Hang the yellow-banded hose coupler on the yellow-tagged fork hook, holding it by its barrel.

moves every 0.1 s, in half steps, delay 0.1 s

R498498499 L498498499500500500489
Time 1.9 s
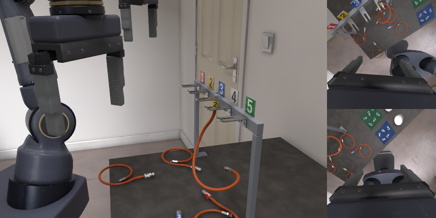C520 R479534334500600500454500411110e406483308 L491515426500600500454500411110e417481421

L503502497499498497500
L511510493498494493479
L524520487498486487500
L539530480498480480482
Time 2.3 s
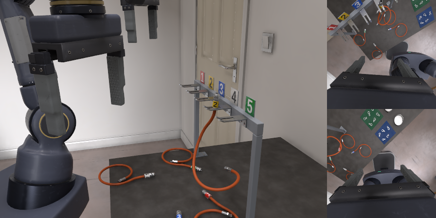C520 R479534334500600500454500411110e406483308 L493517425503600499457501410090e417481420

L550536473497476478500
L554538472496474475490
L557540471496472473500
L557540471497472472489e493500478
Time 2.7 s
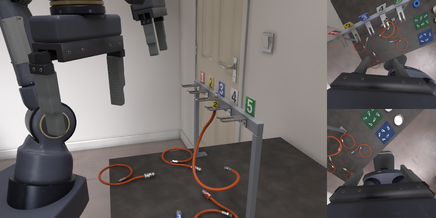C520 R479534334500600500454500411110e406483308 L504524420518598499473504404068e416481419

L557542471495470471500
L556540473495470471489
L556538473495472471500
L558540473497472472496
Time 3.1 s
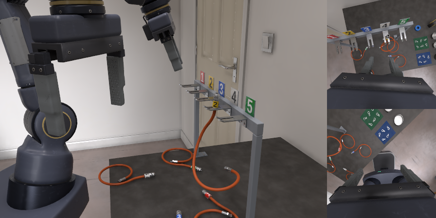C520 R479534334500600500454500411110e406483308 L516533414537593503495505400046e416481415

L553538474496474473500
L553536476496474473500
R496500501 L543530479497478478500e517498463
L531520485498484482500e514498467
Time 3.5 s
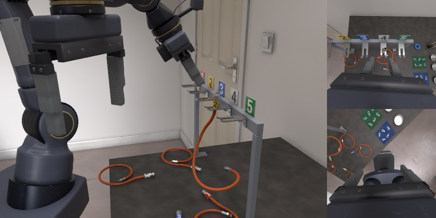C520 R479534334500600500454500411110e406483308 L527541409552585509514502401041e419480411

L516510491498492489500
hold
L498500499
L497498501500500500500
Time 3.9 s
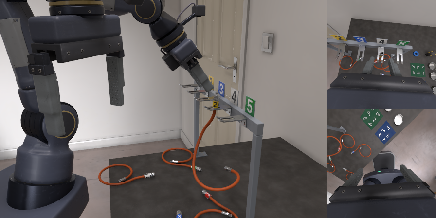C520 R479534334500600500454500411110e406483308 L531543407556582511520500402041e421480407

hold
L504506501
L509516503
L519532507
L530542506
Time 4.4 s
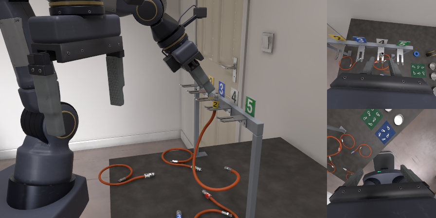C520 R479534334500600500454500411110e406483308 L532545408556582511520500402041e423480407

L529544508
L523534506500498500500
L513520505
hold
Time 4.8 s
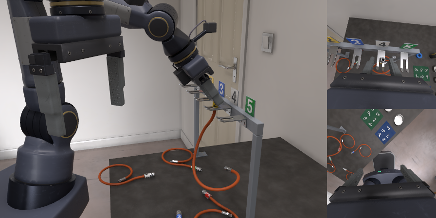C520 R479534334500600500454500411110e406483308 L538554409556582511520500402041e431479409

L498500499
L496498499501502498460
L498498499500500500460
L498498499500500500460
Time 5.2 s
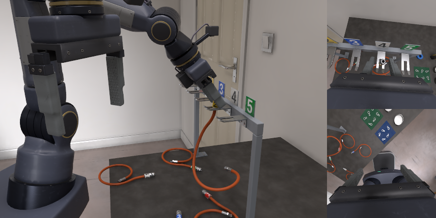C520 R479534334500600500454500411110e406483308 L539555409556582512520500402041e432479409

hold
hold
L497498501500500500472
hold
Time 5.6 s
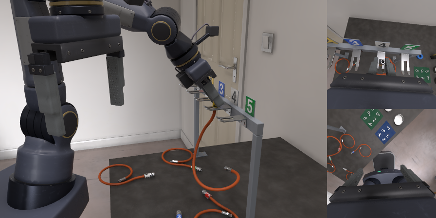C520 R479534334500600500454500411110e406483308 L539555409556582512520500402015e432479409

hold
hold
hold
hold
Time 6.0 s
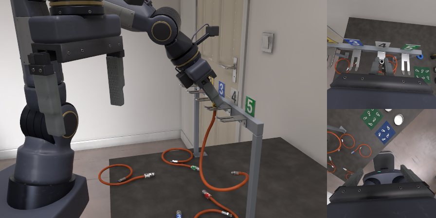C520 R479534334500600500454500411110e406483308 L539555409556582512520500402013e433479409

hold
hold
hold
L496496499
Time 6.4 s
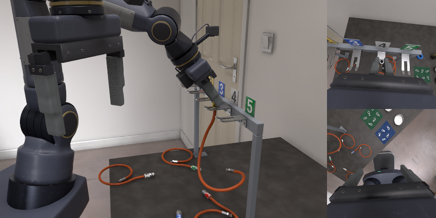C520 R479534334500600500454500411110e406483308 L539555409556582512520500402013e433479409

L494496498
hold
hold
hold
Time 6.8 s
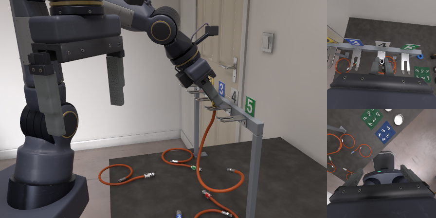C520 R479534334500600500454500411110e406483308 L538555409556582512520500402013e432479409

hold
hold
hold
hold
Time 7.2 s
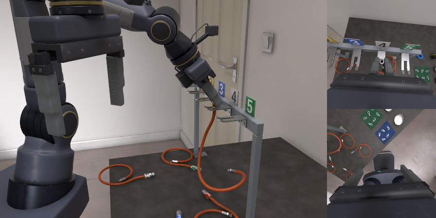C520 R479534334500600500454500411110e406483308 L538555409556582512520500402013e432479409

hold
hold
hold
L496486499
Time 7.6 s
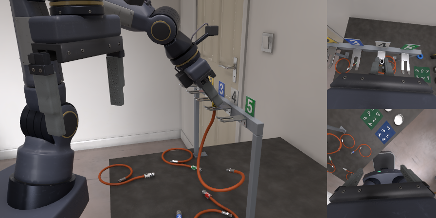C520 R479534334500600500454500411110e406483308 L538555409556582512520500402013e432479409

L492476499
L474476495
L455484491
L438490489
